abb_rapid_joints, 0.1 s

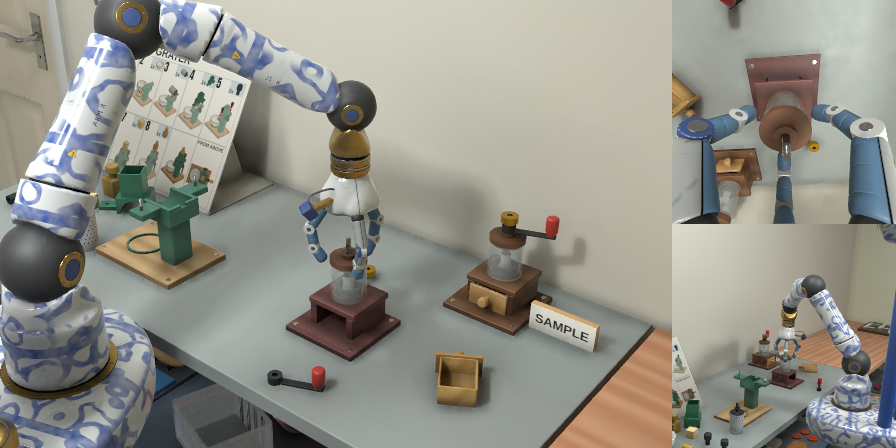R joints 6 33 -52 101 29 61 -105, 385 -318 989, 0 0 -100, 80 60 0, 70, tips 0 -43 146, 38 21 146, -37 22 146. Torso joints 538. Base. Camera -769 -728 1708, 82 31 -47, 35 -94 0
MoveAbsJ [5.9,32.6,-51.7,100.8,28.9,61.2,-104.8], vmax, fine, tool0;
g_MoveTo 70.4;
Set_thumb [0.0,-43.2,146.0];
Set_index [37.8,21.4,146.3];
Set_middle [-37.1,21.8,146.2];
Set_torso [538.0];
Set_base [0.0,0.0,0.0];

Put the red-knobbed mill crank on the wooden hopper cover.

MoveAbsJ [5.0,31.5,-52.9,99.6,27.9,63.2,-104.0], vmax, fine, tool0;
g_MoveTo 70.6;
Set_thumb [0.0,-43.4,146.0];
Set_index [37.3,21.4,146.3];
Set_middle [-36.6,21.5,146.2];
